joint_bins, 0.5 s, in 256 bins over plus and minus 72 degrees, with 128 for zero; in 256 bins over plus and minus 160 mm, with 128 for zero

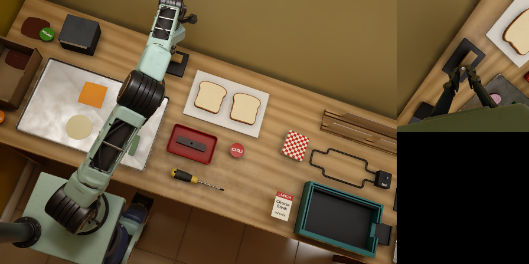R joints 20 54 27 66 -24 66 -137, 656 -64 99, 0 0 -100, -59 -81 0, 20. Torso joints 390. Base. Camera 42 -223 1327, 27 -3 -96, 29 -95 11

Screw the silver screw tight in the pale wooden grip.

128 130 128 128 128 126 128 37 128 128 128 128
